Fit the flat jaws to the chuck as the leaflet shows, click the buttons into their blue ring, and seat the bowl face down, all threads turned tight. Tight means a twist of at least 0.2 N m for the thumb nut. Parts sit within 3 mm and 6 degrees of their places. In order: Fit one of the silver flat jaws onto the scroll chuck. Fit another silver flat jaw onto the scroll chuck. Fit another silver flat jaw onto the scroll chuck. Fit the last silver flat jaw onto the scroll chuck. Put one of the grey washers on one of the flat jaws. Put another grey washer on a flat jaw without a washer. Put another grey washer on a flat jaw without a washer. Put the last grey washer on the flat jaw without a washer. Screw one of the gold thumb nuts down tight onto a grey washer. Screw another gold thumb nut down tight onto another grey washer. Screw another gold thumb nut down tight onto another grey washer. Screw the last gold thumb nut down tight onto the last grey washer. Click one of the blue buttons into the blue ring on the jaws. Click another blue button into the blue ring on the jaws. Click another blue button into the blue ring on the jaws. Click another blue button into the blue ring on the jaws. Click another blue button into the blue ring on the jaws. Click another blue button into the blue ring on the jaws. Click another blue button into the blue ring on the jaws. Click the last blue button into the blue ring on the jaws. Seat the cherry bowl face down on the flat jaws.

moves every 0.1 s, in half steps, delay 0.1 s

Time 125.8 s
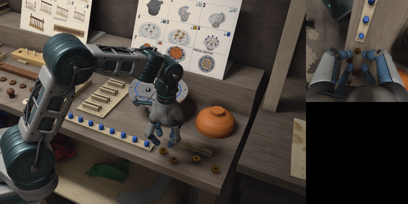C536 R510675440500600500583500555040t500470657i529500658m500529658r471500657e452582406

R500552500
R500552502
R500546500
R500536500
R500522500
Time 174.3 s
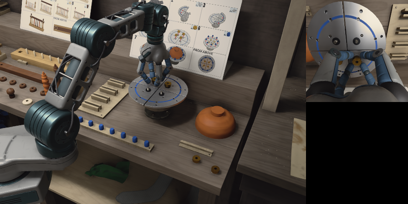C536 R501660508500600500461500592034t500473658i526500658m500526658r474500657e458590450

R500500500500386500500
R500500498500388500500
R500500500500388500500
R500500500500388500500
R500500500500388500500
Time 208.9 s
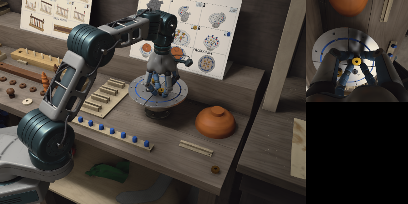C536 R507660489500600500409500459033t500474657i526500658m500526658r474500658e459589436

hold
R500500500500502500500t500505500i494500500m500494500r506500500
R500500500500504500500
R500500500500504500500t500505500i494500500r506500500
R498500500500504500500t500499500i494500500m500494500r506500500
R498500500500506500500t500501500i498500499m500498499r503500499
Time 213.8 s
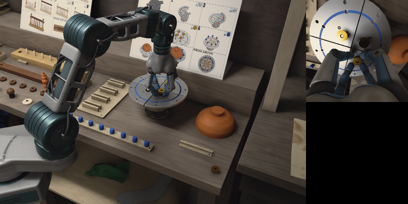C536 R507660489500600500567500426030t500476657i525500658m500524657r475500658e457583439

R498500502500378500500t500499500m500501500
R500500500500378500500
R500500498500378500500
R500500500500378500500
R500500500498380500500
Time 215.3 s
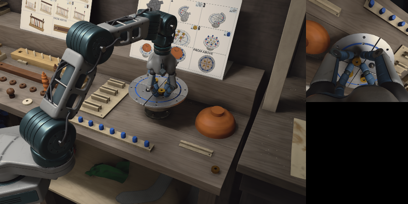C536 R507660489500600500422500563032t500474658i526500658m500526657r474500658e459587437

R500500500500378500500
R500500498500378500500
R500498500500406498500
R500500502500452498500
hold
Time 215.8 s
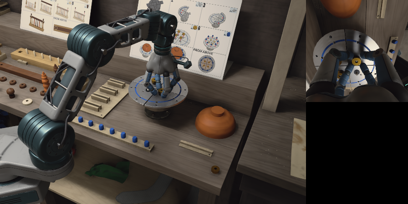C536 R507660489500600500406500465032t500474658i526500658m500526657r474500658e459589436

R500500500
hold
Rt500505500i495500500m500495500r506500500
R500500500500502500500
R500500500500504500500t500505500i495500500r506500499
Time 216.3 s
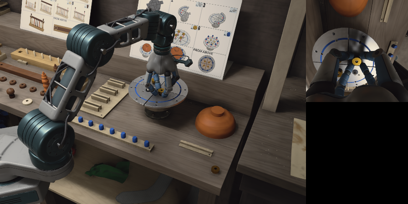C536 R507660489501600500409500460028t500477658i524500658m500524657r476500658e459589436

R498500500500504500500t500501500i495500500m500495500r506500499
R498500500500504500500t500504498i495500498m500495498r506500497
R500500500500504500500t500511495i485500492m500486493r516500492
R500500500500512502500t500518491i476500486m500477487r525500486
R500500500500542500500t500519490i474500484m500475485r527500484
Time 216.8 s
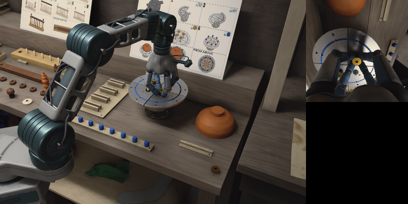C536 R507661489500600500407500463022t500479657i520500657m500520657r479500658e459589436

R500498500500578500500
R498498500500600500500t500517491
R500498498500608500500
R500498498500612500500e500500498
R500498498500614500500
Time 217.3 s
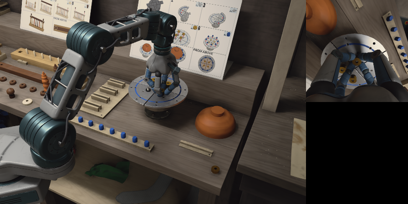C536 R507661489500600500408500538020t500480657i519500657m500519657r480500657e459587437

R498498498500612500500
R498498500500612500500
R498498498500612500500
R500496498500612500500
R500496498500612500500
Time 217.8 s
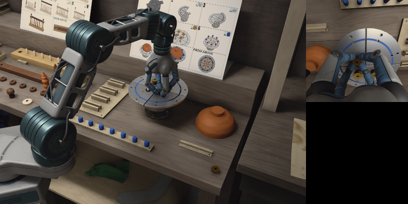C536 R507661490501600500484500599020t500480657i519500657m500519657r480500657e458586437

R498498498500614500500
R498496498502614500500e501500496
R498496498502612500500
R498496498500612500500
R498496498500612502500
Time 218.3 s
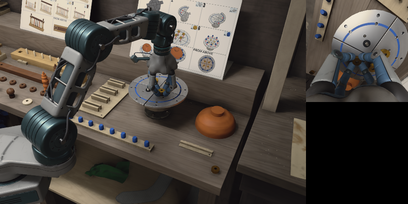C536 R507661490501600500576499565020t500481656i519500657m500520657r480500657e458586437

R498496498500612500500
R498496498500612500500
R498496498500612500500
R498496498502612500500
R498496498502612500500
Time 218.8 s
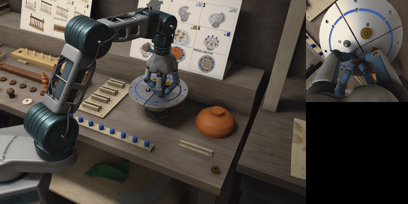C536 R508661490500600500596500470020t500481656i519500657m500519657r480500657e457584439

R498496498500612500500e498498500
R498496498500612500500
R498496498500612500500
R498496498500612500500
R498496498500606500500
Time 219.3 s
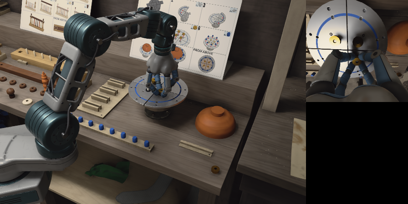C536 R508661490500600500526500403020t500481657i519500657m500519657r480500657e457583440

R498496498500568500500
R498496500500526500500
hold
hold
Rt500512494i481500490m500481489r520500490
R498496498500496500500t500504498i493500497m500493497r507500497
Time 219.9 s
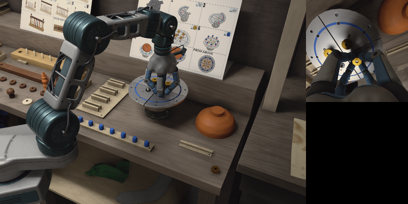C536 R508661490500600500485500401020t500481657i519500657m500519657r480500657e456582441

R498496498500494500500t500499500i501500500m500501500r499500500
R498496498500486500500t500497500i503500500m500503500r497500500
R498498500500454500500t500497500i503500500m500504500r497500500
R500498500500418500500i502500499
R500500500500396500500
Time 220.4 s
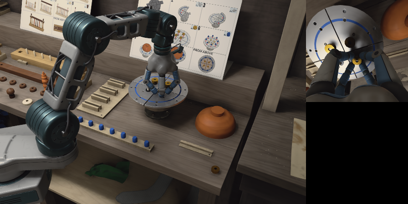C536 R507660489500600500508500400028t500476657i524500657m500523657r477500657e456582440

R500502500500390500500r498500500
R500502500500388500500t500499500i501500500m500501500e505510491
R500500500500388500500i502500501m500501500r498500500
R500500498500388500500t500499500m500501500
R500500500500388500500
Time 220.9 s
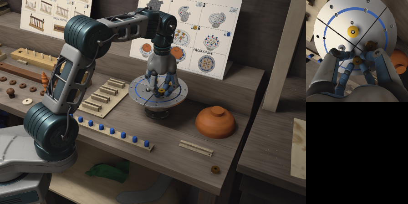C536 R507661489500600500588500453031t500475657i525500657m500525657r475500657e457584439

R500500502500388500500t500499500
R500500500500388500500m500501500
R500500500500388500500
R500500500500388500500
R500500500498388500500
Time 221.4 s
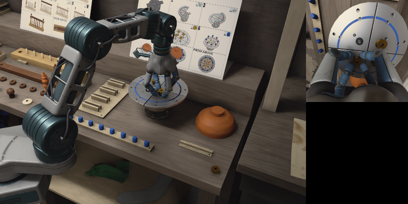C536 R507661489500600500587499550033t500474657i525500657m500526657r474500657e458585438

R500500500498388500500e502510496
R500500500500388500500
R500498498500388500500
R500500500500388500500
R500500502500388500500
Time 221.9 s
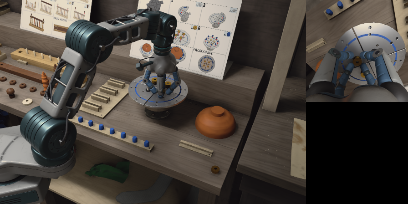C536 R507661489500600500503500600033t500474657i526500657m500526657r474500657e458586437

R500500500500388500500
R500500500498388500500
R498500500498388500500
R500500500500388500500e501508494
R500500498500388500500
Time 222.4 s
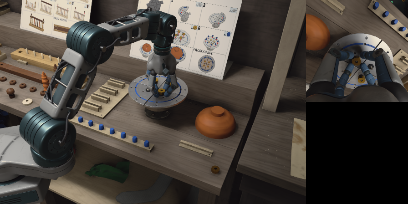C536 R507661490500600500417500555033t500474657i526500657m500526657r474500657e459587437

R500500498500388500500
R500500502500388500500
R500500500500396500500
R500498500500434500500
R500498500500474500500
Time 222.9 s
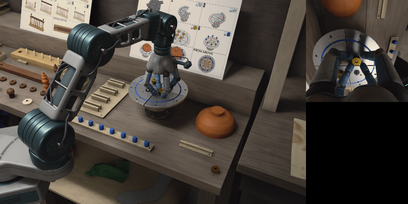C536 R507661489500600500407500464033t500474657i526500657m500526657r474500657e459589436

hold
hold
Rt500504500i495500500m500496500r505500500
R500500500502504498500
R500500500502506498500t500504500i495500500r505500500
R500500500500506500500t500504500i495500500m500496500r505500500
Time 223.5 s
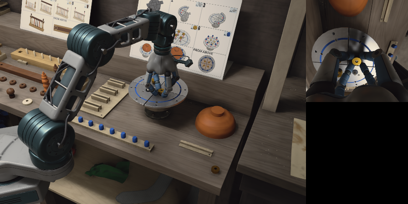C536 R507661489500600500408500460028t500477657i523500658m500524657r477500658e459588436

R500500500t500504501i495500500m500496501r501500500
R500500500500510500500t500499500i500500499
R498500498500542500500t500501500i497500499m500499500r503500499
R498502500500578500500t500508496i487500494m500490494r514500494e500504500
R500500500500600500500t500515493i478500489m500481489r523500488
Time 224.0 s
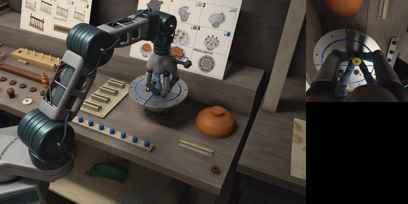C536 R507661489500600500404500474023t500478658i521500658m500520658r479500658e459588436

R500500500500608500500t500519490i472500484m500475485r528500484
R500500500500612500500r528500483
R500498500500614500500
R500498498502612500500t500517491
R500498498502612500500
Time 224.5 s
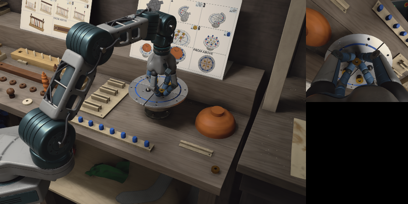C536 R507661490501600500423501564019t500480657i518500657m500518657r481500657e458588437

R500498498500612500500
R500498498500612502500
R500498498500612502500
R500498498500612500500e500500500
R498498498500614500500
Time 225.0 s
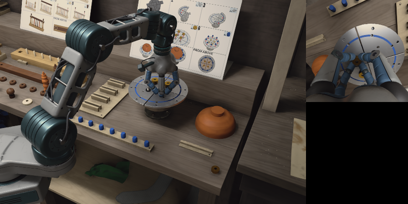C536 R507661490500600500513500599019t500481657i518500657m500519657r481500657e458586438

R498498498500614500500
R498498498500612500500
R498498498500612500500
R498498498502612500500
R498498498502612500500
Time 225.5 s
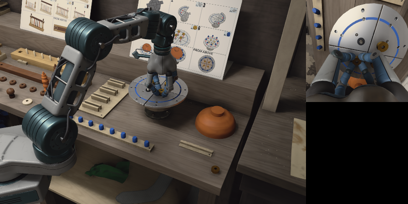C536 R508661490500600500592500540019t500481657i519500657m500519657r481500657e458585438

R498498498500612500500
R498498498500608500500e498498502
R498498498500590500500
R498498498500568500500
R498498498500558500500
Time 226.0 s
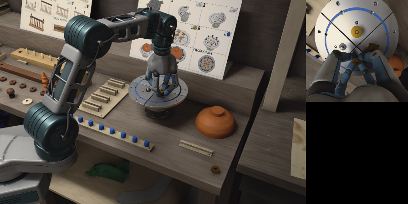C536 R508661490500600500586500449019t500481657i519500657m500519657r481500657e457584439

R498498498500556500500
R498498498500556500500
R498498500500552500500i473499484m499476486r527499484
R498498500500534500500
Ri473499484r527499484
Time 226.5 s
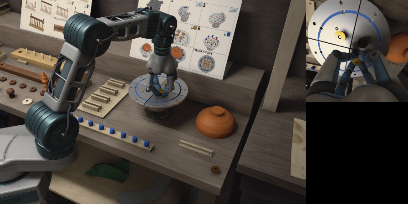C536 R508661489500600500551500414019t500481657i519500657m500519657r481500657e457583440

Ri473499484r527499484
Ri473499484m499476485r527499484
Ri473499484m499476485r527499484
Rt500509496i486499493m500487494r514499493
Rt500499500i501500500m500500501r499500500
Rt500498500i502500500m500502500r498500500
R498498500t500496500i504500500m500504500r496500500
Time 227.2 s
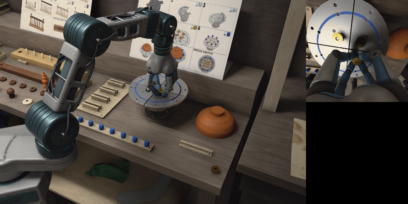C536 R508661489500600500546500411022t500479657i520500658m500520658r479500658e457583440

Rt500492499i509500499m500508499r491500499
Rt500492500i510500499m500510499
Rt500495500i506500499m500506500r494500500
Ri502500500
hold
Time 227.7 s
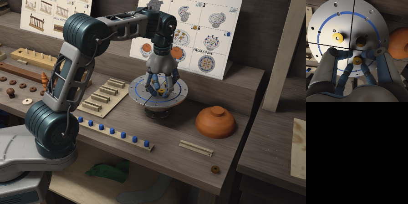C536 R507661489500600500546500411040t500471657i530500657m500529657r471500657e457583440

hold
R500488500
R500470498
R511460479502486496500
R531466449505464495500
R549482417502446496500
R559502403498436500500
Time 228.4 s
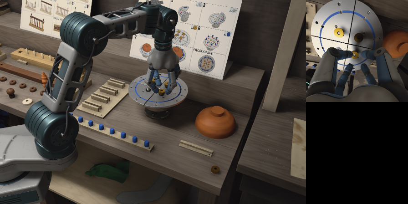C536 R510654485503600502556500417040t500471657i530500657m500529657r470500657e456581435

R561518399496432503500
R561526399496430503500e540522457
R563530397496430503500e540526455
R561534399498430502500
R561538401500432500500
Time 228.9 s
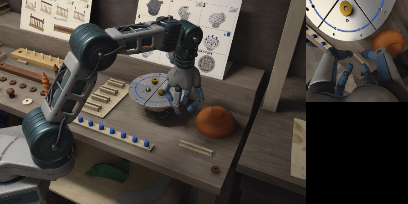C536 R526658459500600500593500464040t500471657i530500657m500529657r470500657e464585423

R559542403500432498500
R559546403500432498500
R558550405500434498500
R556554410500438500500
R549560419498444500500
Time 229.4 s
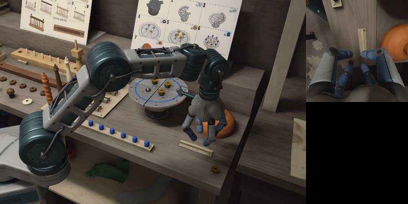C536 R542670434500600501597500525040t500471657i530500657m500529657r470500657e474592412

R536562438498456498500
R520560466500474498500
R508554487
R502548498
R500534500
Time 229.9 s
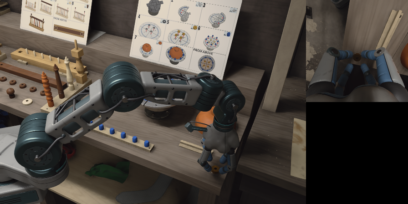C536 R550685420499600501584500554040t500471657i530500657m500529657r470500657e482602407

hold
hold
hold
hold
Rt500504500i495500500m500496500r504500500
hold
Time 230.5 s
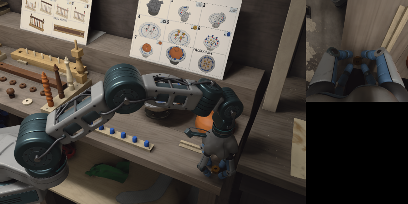C536 R550689420500600500584500554040t500471657i530500657m500529657r471500657e482603407

Rm500496500r505500500
Rt500504500i495500500m500496500r505500500
Ri495500500m500496500r505500500
Rt500504500m500496500r505500500
Rt500504500i495500500m500496500r505500500
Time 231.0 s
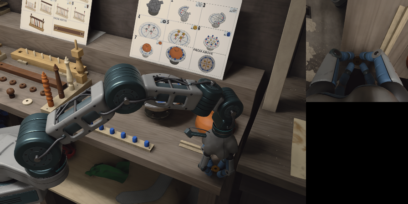C536 R550689420500600500584500554027t500477657i522500657m500523657r477500657e482603407

Ri495500500m500496500r505500500
Rt500504501i500500499m500501500r499500500
Rt500502501i501500500m500501500r499500500
Rt500503498i492500496m500492496r508500496
Rt500507495i484500493m500484493r516500493
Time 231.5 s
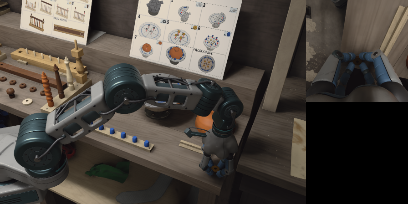C536 R550689420500600500584500554023t500481658i521500658m500523658r478500658e482603407

Rt500510494i480500490m500479490r520500490
hold
R500490502500498500500r518500491
R500472502m500482491
R490454513500484500500
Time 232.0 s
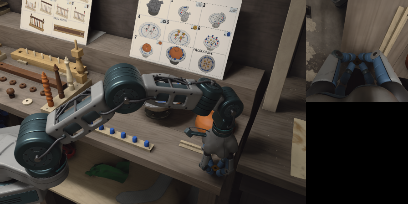C536 R550688420500600500584500555020t500482656i519500657m500520657r481500657e482603407

R478444531500462500500e475476507
R463442554500438500500e466470514
R453444569500420500500e461466519
R446446576500410500500e459466521
R442452579500404500500
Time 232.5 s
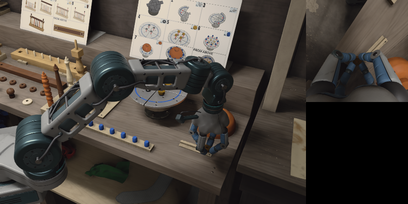C536 R542674432500600500548500588020t500482656i519500657m500520657r481500657e475596410

R442456579500402502500
R441458581500402502500
R443460582500402500500
R441464581500402500500
R441466581500402500500
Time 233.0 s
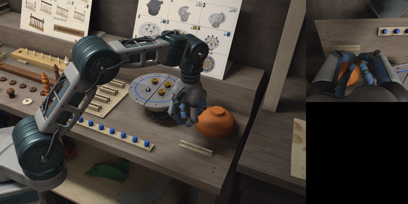C536 R526663453501600500462500593020t500482656i519500657m500520657r481500657e465588416

R441468583500402500500
R443470582500402500500
R442472579500402498500
R444474580503404494500
R442476579505404491500e470496516
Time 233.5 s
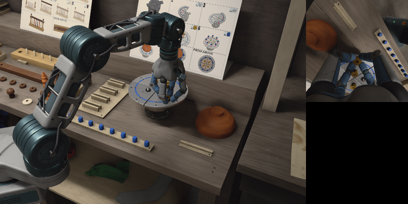C536 R511655474501600501404501529020t500482656i519500657m500520657r481500657e458585424

R444482578505406491500
R447488572505412493500
R453498565500424498500
R463510552494438501500
R478520533491458505500
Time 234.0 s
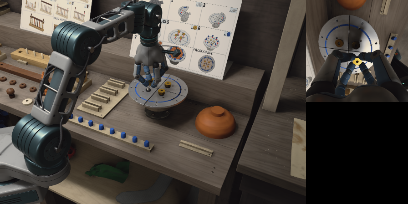C536 R497652493504600506411506454020t500482656i519500657m500520657r481500657e452584430

R490530517491480507500
R497526506493494505500
R500514500
hold
R500500498
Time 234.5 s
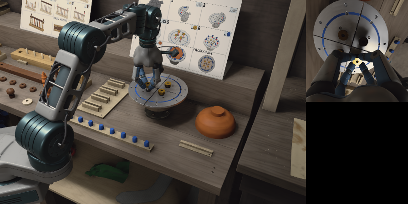C536 R495657496500600500419500441020t500482656i519500657m500520657r481500657e454587437

hold
Ri481501491r518501491
R500504502i481501491r518501491
R502506502i481501491r518501491
R500510502i481501490r518501491
R500510500i481501490r518501491
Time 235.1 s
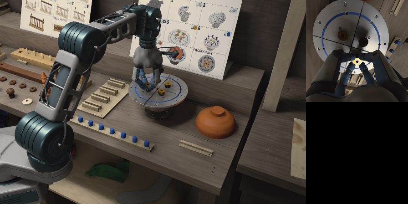C536 R495658496500600500419500442020t500482656i519500657m500520657r481500657e454587437

R500510500i481501490r518501491
R500508500i481501490r518501491
Ri481502490m501482491r518502491
Ri481502490m501482491r518502491
Ri481502490m501482491r518502491
Ri481502490m501482491r518502491
Ri481502490m501482491r518502491
R500504500498524500500i481502490m501482491r518502491
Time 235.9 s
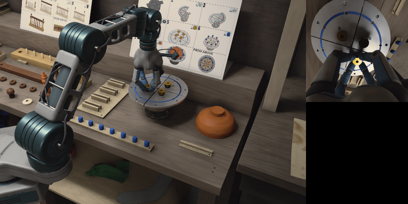C536 R495660496500600500419500442020t500482656i519500657m500520657r481500657e454588437

R500504500500568500500i481502490m501482491r518502491
R500504500500600500500i481502490m501482491r518502491
R500504498500612500500i481502490m501482491r518502491
R502504498500616500500i481502490m501482491r518502491e502502502
R502504498500616500500i481502490m501482491r518502491
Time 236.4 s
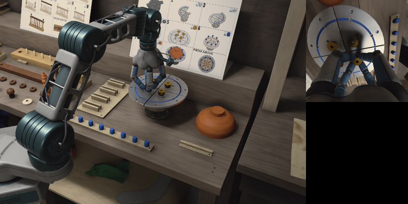C536 R495660496500600500400500498020t500482656i519500657m500520657r481500657e454587437

R500504498500616500500i481502490m501482491r518502491
R500504498500616500500i481502490m501482491r518502491
R500504498500616500500i481502490m501482491r518502491
R500504498500616502500i481502490m501482491r518502491
R500504498500616502500t500509496i481502490m501482491r518502491
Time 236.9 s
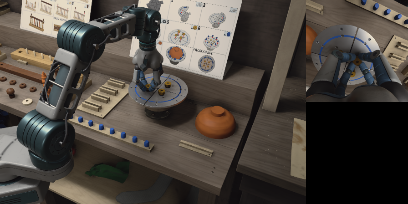C536 R495660496501600500447500585020t500482656i519500657m500520657r481500657e453586437

R500504498500616500500i481502490m501482491r518502491e500502498
R498504498500616500500i481502490m501482491r518502491
R499504496500616500500i481502490m501482491r518502491
R498504498500616502500i481502490m501482491r518502491
R498504498500616502500i481502490m501482491r518502491
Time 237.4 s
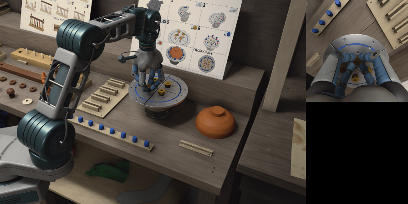C536 R495660496501600500546499589020t500482656i519500657m500520657r481500657e453585437

R498504498500616502500i481502490m501482491r518502491
R498504498498616500500i481502490m501482491r518502491
R498504498498616500500i481502490m501482491r518502491
R498504498500616502500i481502490m501482491r518502491e500500498
R498504498500614502500i481502490m501482491r518502491
